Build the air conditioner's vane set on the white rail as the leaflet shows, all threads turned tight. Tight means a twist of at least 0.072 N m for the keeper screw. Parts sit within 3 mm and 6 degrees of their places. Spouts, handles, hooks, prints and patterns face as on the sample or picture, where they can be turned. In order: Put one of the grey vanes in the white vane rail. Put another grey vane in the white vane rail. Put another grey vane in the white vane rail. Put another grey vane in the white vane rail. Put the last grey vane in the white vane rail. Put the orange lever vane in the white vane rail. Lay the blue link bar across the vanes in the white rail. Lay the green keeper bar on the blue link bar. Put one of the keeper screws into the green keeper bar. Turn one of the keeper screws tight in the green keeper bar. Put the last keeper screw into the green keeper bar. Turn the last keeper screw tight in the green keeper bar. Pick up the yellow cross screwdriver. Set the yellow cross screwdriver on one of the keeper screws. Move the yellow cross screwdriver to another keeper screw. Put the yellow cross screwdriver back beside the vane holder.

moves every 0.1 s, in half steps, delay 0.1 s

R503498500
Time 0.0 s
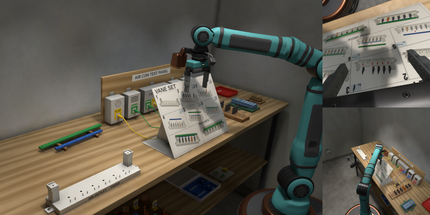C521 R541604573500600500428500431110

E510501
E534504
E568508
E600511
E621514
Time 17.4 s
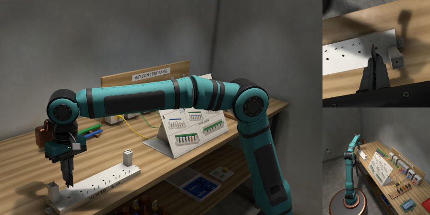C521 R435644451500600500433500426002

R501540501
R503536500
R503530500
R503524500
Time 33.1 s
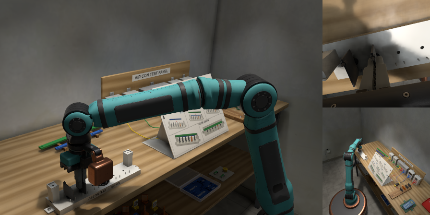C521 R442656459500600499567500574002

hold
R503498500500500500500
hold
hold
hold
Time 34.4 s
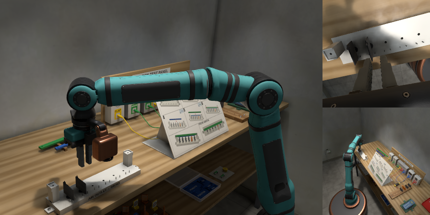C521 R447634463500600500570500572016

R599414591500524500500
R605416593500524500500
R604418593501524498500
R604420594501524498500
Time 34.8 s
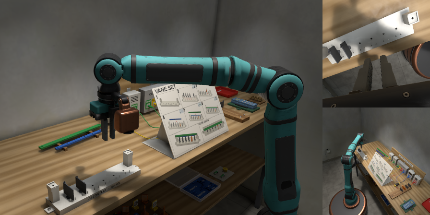C521 R464619479500600499579501561016

R604424598503526500500
R605430601502526501500
R605434607500526500500
R605442611500528500500
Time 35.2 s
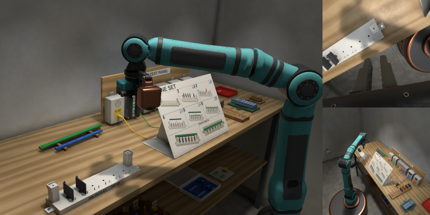C521 R482606497500600500588501548016

R605448614501528498500
R605454615503528499500
R603460618503528499500
R602468622503528499500
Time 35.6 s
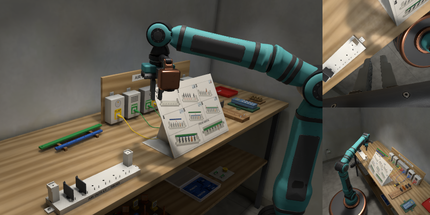C521 R501597517500600499595501532016

R601474624501528498500
R601478626500528500500
R599482626502530500500
R599486627502530498500
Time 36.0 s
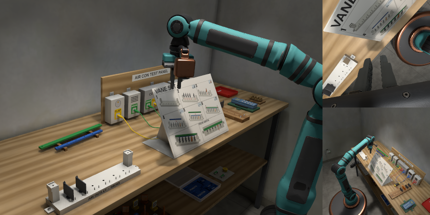C521 R519592540499600499599501515016

R598490629502530498500
R596494630502528498500
R596498631502528498500
R595500631502530498500
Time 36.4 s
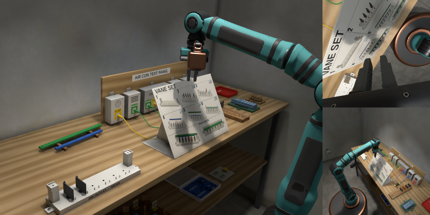C521 R536591563499600499600501497016

R595500633502530498500
R596500633504530500500
R595500633504528499500
R595500632502528500500
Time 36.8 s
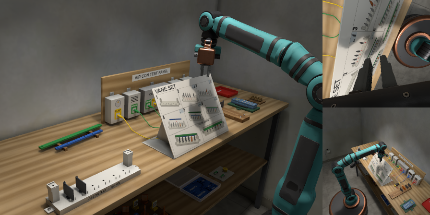C521 R553591586499600499598501478016

R594504633501528498500
R593508635501530498500
R592516634501530497500
R589522635501530497500
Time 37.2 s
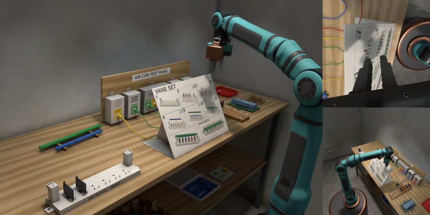C521 R570592610499600499592500461016

R585532635502528499500
R580540637504528498504
R573556633503526498500
R563572628502524499500
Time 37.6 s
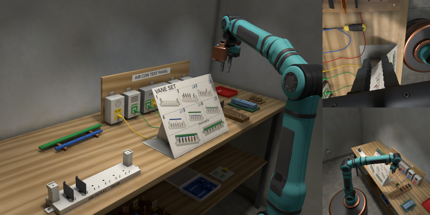C521 R585598634499600499584500445020

R544596615502522499500
R529614603502518499500
R511628588502514499500
R502634577502512499500
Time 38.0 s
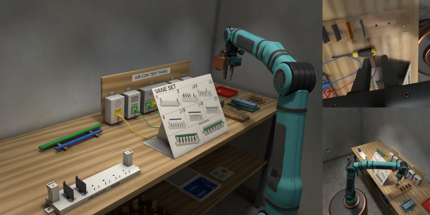C521 R593615654499600500576500435020

R499626562502508499500
R499610547501506499500
R499580528
R498554513500502500500
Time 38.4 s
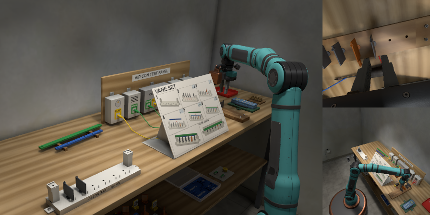C521 R593638665500600500572500431020

R498528504
hold
hold
hold
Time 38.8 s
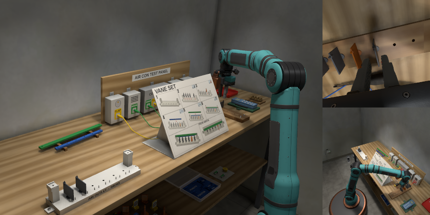C521 R593643667500600499572500431020

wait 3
R497498494
hold
hold
R500496497
hold
hold
R501512499
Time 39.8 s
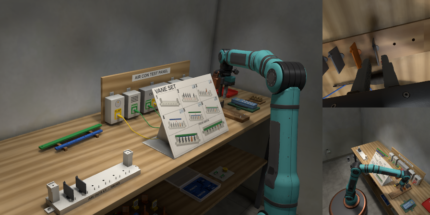C521 R593643666500600499572500431020

R501528499
R500548500
R499556499
R500550497
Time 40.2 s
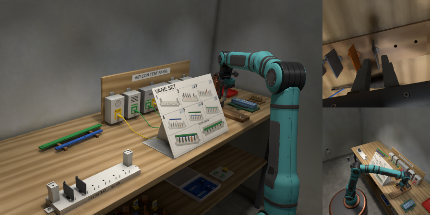C521 R593648667500600499572499431020

R500534497
R500516497
R500504497
hold
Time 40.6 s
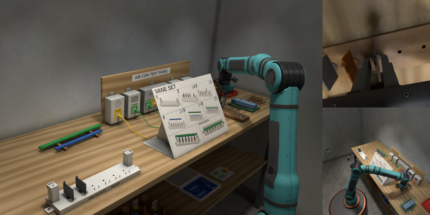C521 R593656667500600499572499431020

R500496497501500501480
hold
hold
hold
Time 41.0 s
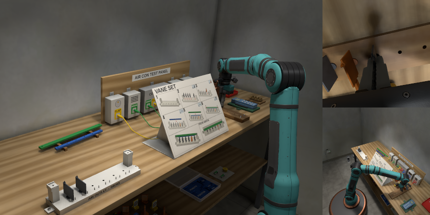C521 R593656667500600500572500431002

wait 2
R500482497
R500464497
R499432496
R496410496
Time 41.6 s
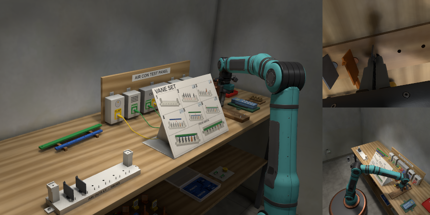C521 R593653667500600500572500431002

R484392498
R470386498500498500500
R442384500500494500500
R418382501500490500500
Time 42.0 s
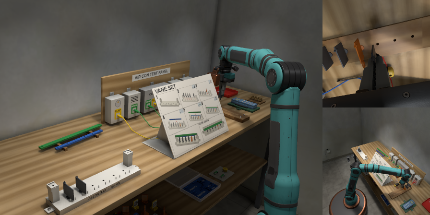C521 R590636667499600500572500431002

R395386497500488500500
R383392487500486500500
R375408466500482500500
R373422442500478500500
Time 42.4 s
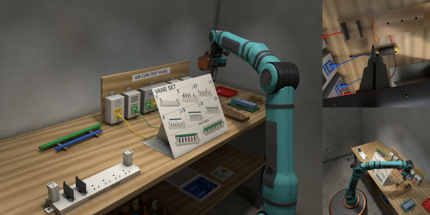C521 R574616666500600500577500436002

R375440416500474500500
R381454399500472500500
R385466387500470500500
R391474382499470503500
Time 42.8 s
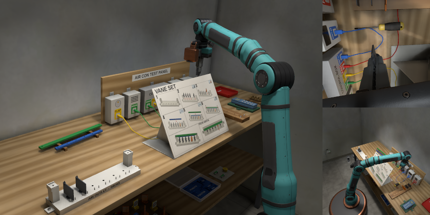C521 R551604654501600500585499448002

R393482376499470503500
R398488372498470501500
R400492369498470501500
R403496366498470501500
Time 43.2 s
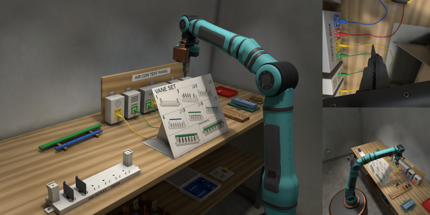C521 R532600633500600500594500465002

R406498364499470503500
R407498364500468500500
R406498365500468500500
R406500366498468500500
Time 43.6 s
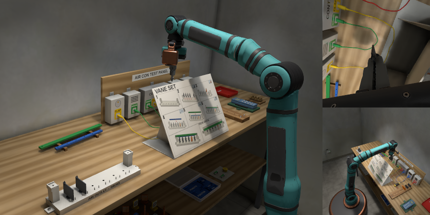C521 R515600609500600500599500483002

R407502366498470502500
R410502364498470502500
R411506362498470502500
R413508362498468502500
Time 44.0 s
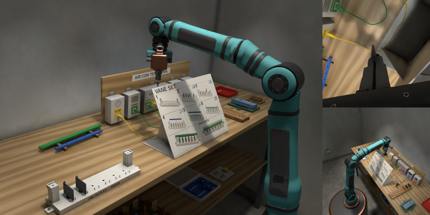C521 R498600585500600501600500502002

R415512362498468500500
R420516360498470500500
R423520357498470500500
R427524357498470502500
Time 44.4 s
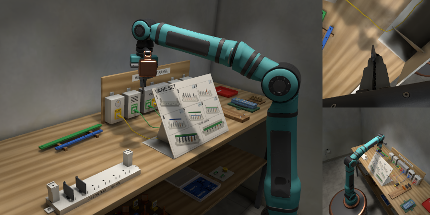C521 R482602560501600500598499521002

R431526355499470502500
R437532354499470502500
R441536353499470502500
R447542354497472501500
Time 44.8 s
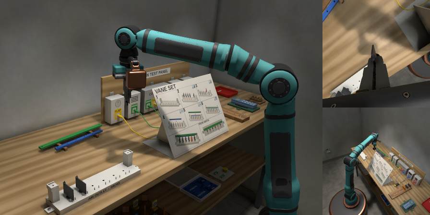C521 R469607534500600501592499539002

R453548353497472501500
R458554353497472501500
R464558351497472501500
R467560352499474502500
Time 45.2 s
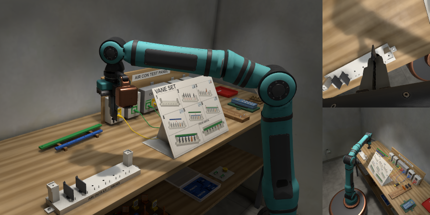C521 R460615508500600501584500554002

R468562352500474500500
R469564357498474499500
R472570378497478500500
R478578402497482500500
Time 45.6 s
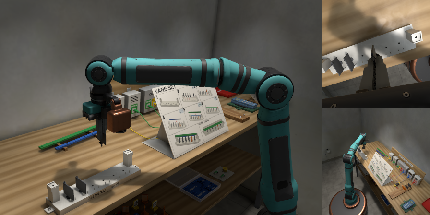C521 R453626482500600501574499567002

R486586434499488501500
R492586460
R496572481499496501500
R499554493
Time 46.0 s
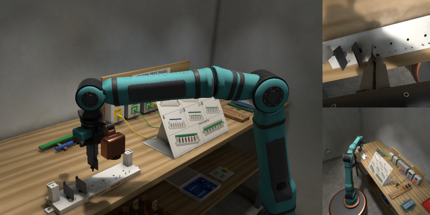C521 R450641468500600500568500573002

R501530499
R503510500500500500500
hold
hold
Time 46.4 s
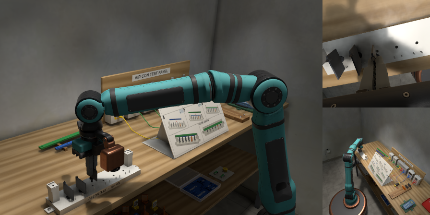C521 R449648467500600500567500574002

hold
hold
R504498502
R506498503
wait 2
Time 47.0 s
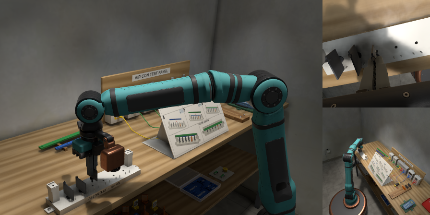C521 R450649467500600500567500574002

hold
R501508499
R501518499
R503526500
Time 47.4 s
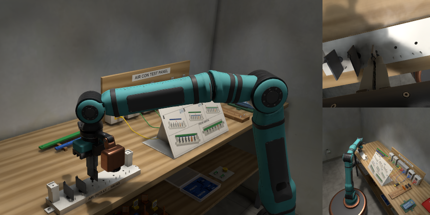C521 R450650467500600500567500574002

R503524500
R503522500
R503520500
hold
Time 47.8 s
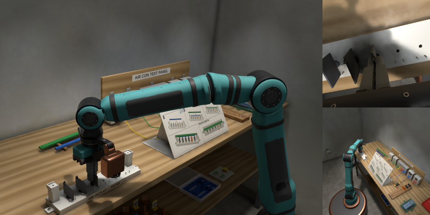C521 R450655467500600500567500574002

hold
hold
R501498499500500500514
hold
hold
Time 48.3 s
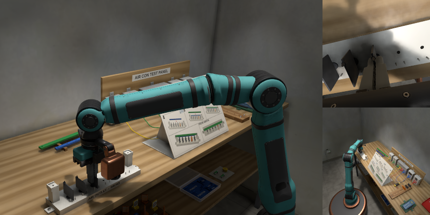C521 R450656467500600500567500574007

R503496500
hold
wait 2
R503482500
R503462500
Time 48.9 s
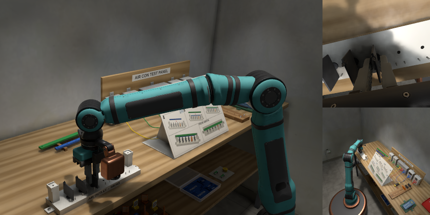C521 R450656467500600500567500574016

R503430503
R502410514500504500500
R501408548500518500500
R496426588500532500500
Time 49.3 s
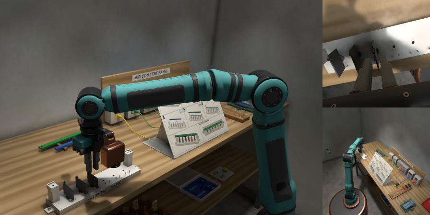C521 R450644469500600500568500573016

R495454627500546500500
R492478650500554500500
R494494663502558501500
R494498666502560501500
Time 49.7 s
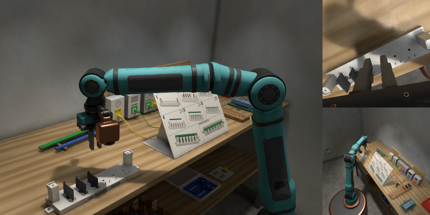C521 R448636491500600499586500551016

R495498667502558501500
R500498667502558501500
R511498667502556501500
R524498665502552500500
